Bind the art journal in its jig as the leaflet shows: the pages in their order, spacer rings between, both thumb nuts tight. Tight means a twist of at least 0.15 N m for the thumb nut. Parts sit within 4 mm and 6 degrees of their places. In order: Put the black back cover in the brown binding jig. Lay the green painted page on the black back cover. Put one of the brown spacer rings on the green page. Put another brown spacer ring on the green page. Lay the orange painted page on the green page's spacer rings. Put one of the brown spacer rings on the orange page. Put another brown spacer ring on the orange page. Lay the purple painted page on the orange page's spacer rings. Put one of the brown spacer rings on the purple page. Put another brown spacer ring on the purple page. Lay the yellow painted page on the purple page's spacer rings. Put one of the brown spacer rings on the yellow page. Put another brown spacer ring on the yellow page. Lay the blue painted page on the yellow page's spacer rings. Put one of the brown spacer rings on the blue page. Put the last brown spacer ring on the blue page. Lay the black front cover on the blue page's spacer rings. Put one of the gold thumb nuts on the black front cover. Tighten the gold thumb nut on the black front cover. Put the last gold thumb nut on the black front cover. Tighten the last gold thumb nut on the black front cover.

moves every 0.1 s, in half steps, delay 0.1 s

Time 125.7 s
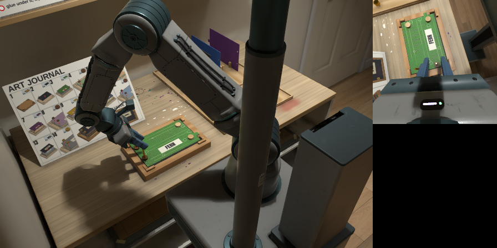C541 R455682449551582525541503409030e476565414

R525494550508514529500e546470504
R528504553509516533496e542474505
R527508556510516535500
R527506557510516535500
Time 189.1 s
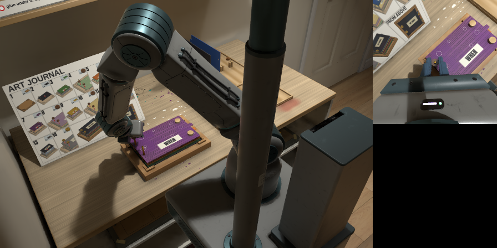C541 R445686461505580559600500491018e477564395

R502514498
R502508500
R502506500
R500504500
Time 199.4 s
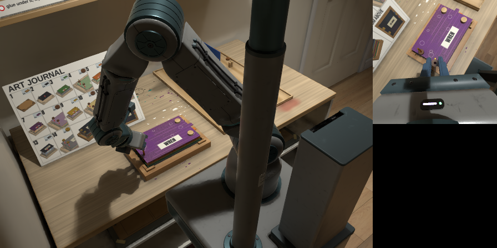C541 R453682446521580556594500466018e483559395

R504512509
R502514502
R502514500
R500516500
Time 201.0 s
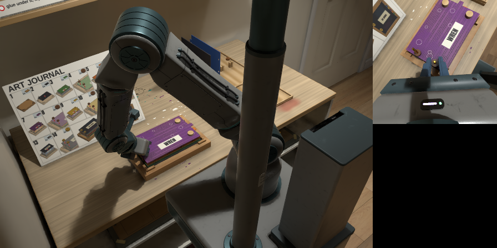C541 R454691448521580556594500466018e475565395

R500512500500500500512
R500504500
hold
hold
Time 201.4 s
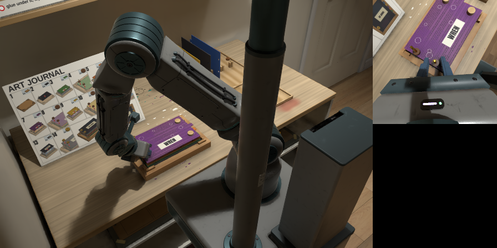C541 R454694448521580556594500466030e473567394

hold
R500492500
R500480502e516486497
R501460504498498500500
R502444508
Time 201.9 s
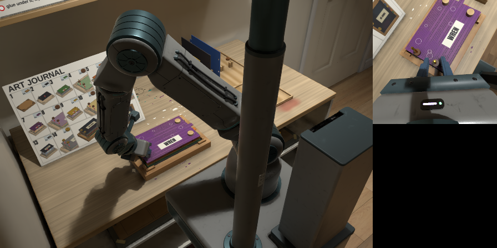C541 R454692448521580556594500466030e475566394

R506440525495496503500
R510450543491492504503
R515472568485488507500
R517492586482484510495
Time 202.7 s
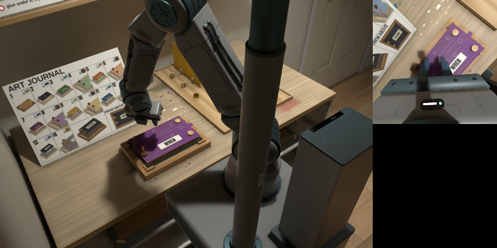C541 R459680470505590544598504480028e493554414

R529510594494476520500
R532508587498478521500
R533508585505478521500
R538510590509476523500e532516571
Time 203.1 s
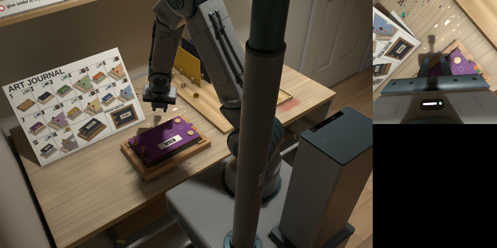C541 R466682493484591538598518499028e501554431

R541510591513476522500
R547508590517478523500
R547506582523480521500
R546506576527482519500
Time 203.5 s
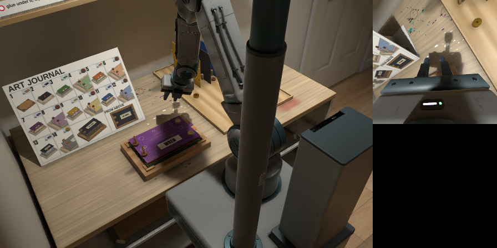C541 R473684510466585541594530516028e506559446

R549504571530484516500
R552504566532486515500
R550504560536490513500
R549504555537492510500
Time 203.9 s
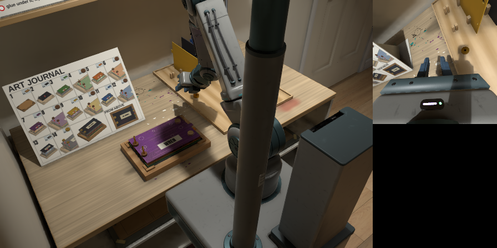C541 R484685525450570550586537535028e506567458

R548502551537494508500
R551502546536496506500
R550502542538496504500
R552502540539498501500
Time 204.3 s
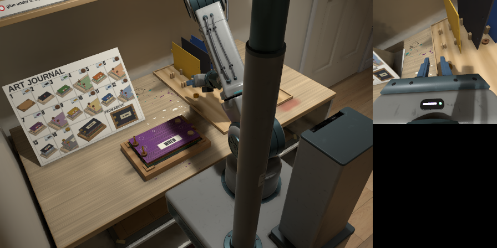C541 R496686538442549565581530550028e508578470

R551502536539500500500
R551502534536502498500
R543502529534504497500
R534502525534504497500
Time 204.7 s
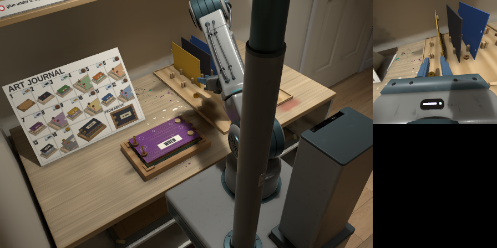C541 R507686546442530575581515557028e511589481

R515502521528504498500
R494502518518502498500
R482500512510502500500
R481498508
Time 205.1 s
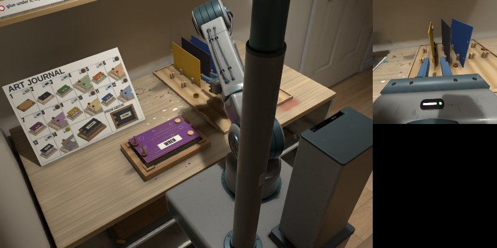C541 R511687550444516581582502557028e512597486

R487500505
hold
hold
hold
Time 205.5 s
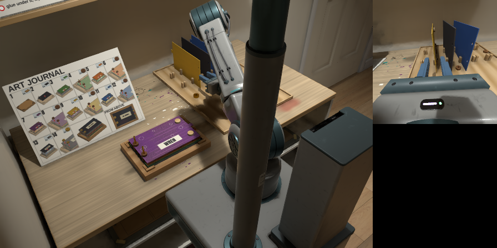C541 R508687552444514582583500556028e511598485

hold
R493502508
R485506518
R476510530e497508503
R471510537
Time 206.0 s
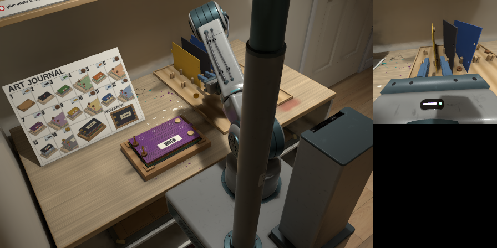C541 R505688554444514582583500556028e510599486

R478510531
R484508522
R492502512
hold
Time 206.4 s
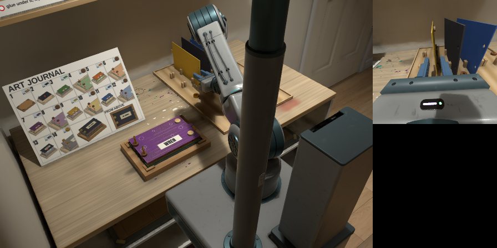C541 R501690560444514582583501556028e509601486

hold
R502500498500500498472
hold
R500500500
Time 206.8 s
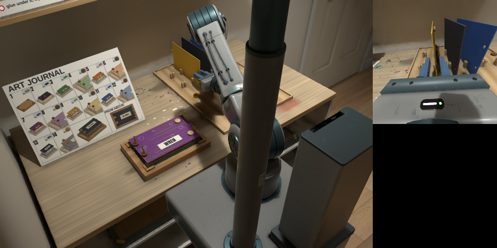C541 R501689561444514582583500556023e509601486

hold
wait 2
R500496500
R500486500
R500466500
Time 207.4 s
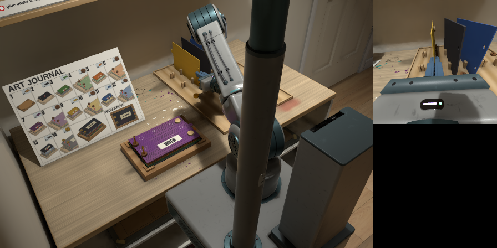C541 R501689561444515582583500556002e509601486

R498448498
R495432497498500498500
R488422494495500497500
R477422489488502492500
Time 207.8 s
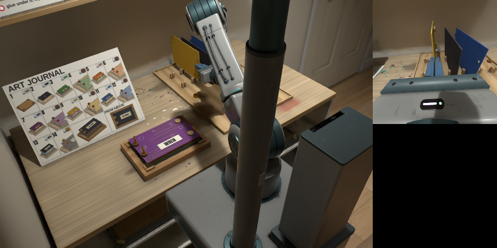C541 R500677560445516582583500556002e508592481

R467432483481504488500
R459444474476506483500
R456452469473506479500
R455454465472506476500
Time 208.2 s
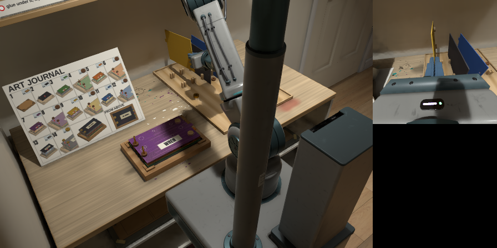C541 R494665557449530580584500554002e506574466

R455456463472508476500
R459458462474510475500
R460460460475510473500
R462468457477508472500
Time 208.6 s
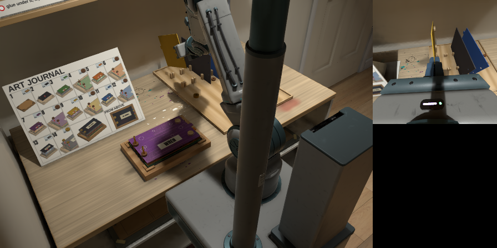C541 R484655548463557573587494549002e506559446

R464478457479510472500
R468488456479510470500
R469492454481510469500e527488492
R473492451485512469500e497494488
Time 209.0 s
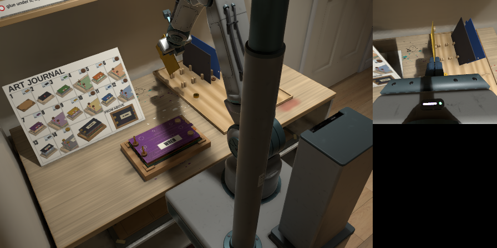C541 R476651538482574565588483544002e513553438

R467498444484510467500e479500488
R469500445486512466500
R473504444486512466500
R475508442490512465500
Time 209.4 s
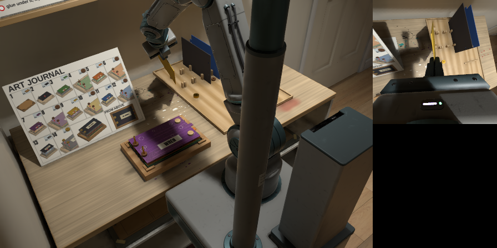C541 R470650527506582557586467539002e511552435

R476512440492510465500
R478516439494512464500
R478518439496512464500
R477522435498510464500
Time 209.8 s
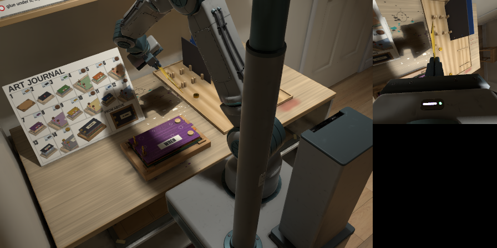C541 R465653514532580550578447535002e501556435

R479524433500510463500
R480526431500510465500
R480526431502510465500
R482526428504510464500
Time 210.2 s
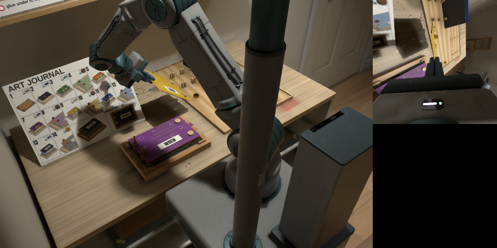C541 R460658500555569547564429530002e488562434

R483528426506510464500
R483532424508508463500
R483536424510508463500
R484540420511508465500
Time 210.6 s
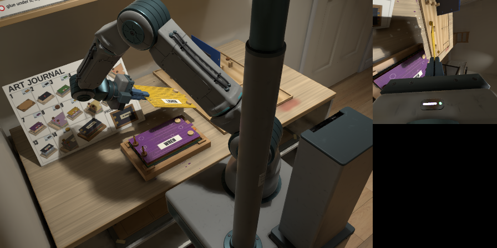C541 R457664484574549545544413522002e473573431

R486546417513506466500
R488548417515504466500
R488550417515504466500
R488544427512504473500
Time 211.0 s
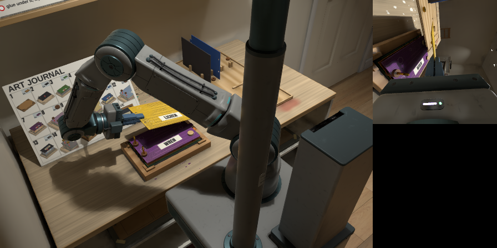C541 R453674466586524546521403512002e457589425

R490536439511504477500
R495524460509502484500
R499514478504502491500
R500506492
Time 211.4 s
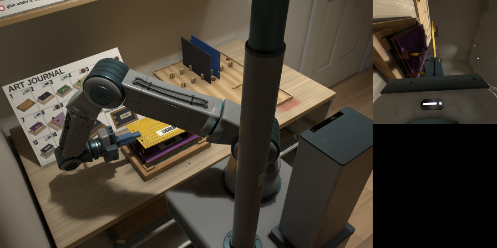C541 R451681455589507545506400504002e448604418

R502502498
hold
hold
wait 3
R500504500
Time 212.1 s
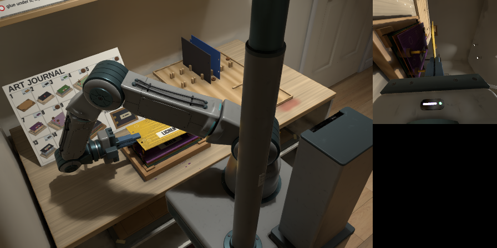C541 R451681454589507544506400504002e448605418

R500510500
R500516500
R500518500
R500518500
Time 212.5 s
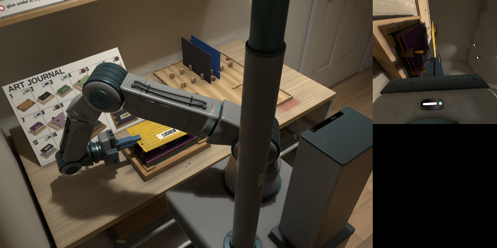C541 R451683454589507544506400504002e447606418

R500518500
R500520500
R500522500
R500518502
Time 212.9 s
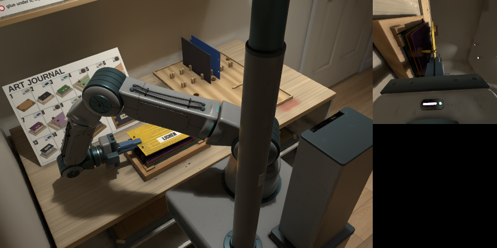C541 R451688454589507544506400504002e446610418

R500512502
hold
hold
hold
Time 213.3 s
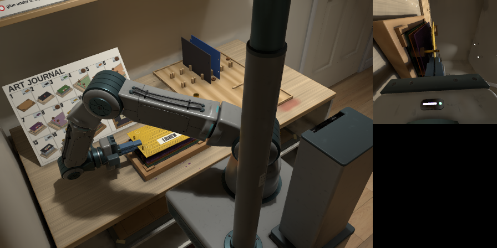C541 R451689454589506544506400503002e446612418

R500500500
R500492498
hold
R500498498
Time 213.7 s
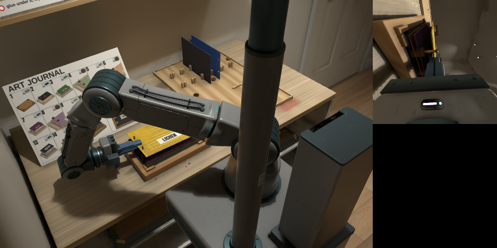C541 R451689454589507544506400504002e446611418

R498508500
R500512500
R500510498
hold
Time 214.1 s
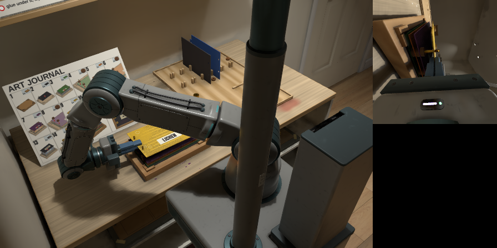C541 R451689454589507544506400503002e446612419

hold
R500500500
R502494502
hold
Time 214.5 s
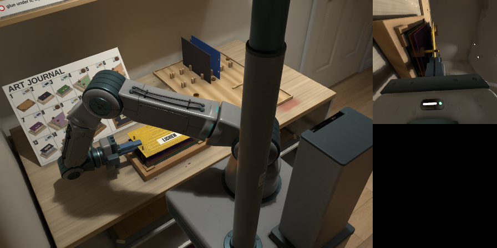C541 R451689454589507544506400503002e446612418

R502500500
R500508500
R500510500
R500510502
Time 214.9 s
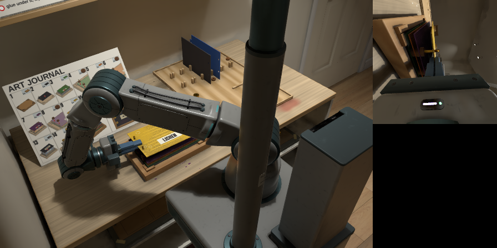C541 R451689454589507544506400504002e446611419

hold
hold
R500502502
R500496502
hold
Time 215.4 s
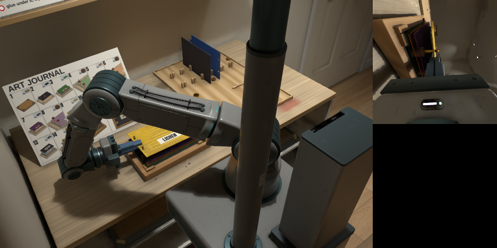C541 R451689454589506544505400504002e446612419

R500500500500500500500
R500506500
R500510500
R500508500
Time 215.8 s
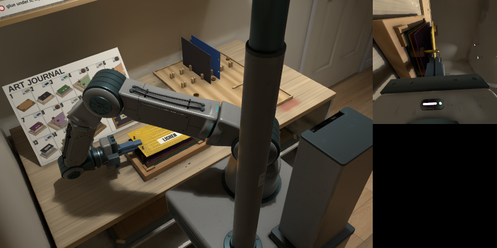C541 R451689454589507544506400504002e446611419

hold
hold
hold
R500502500502500498500
R500506500503500495500e493516489
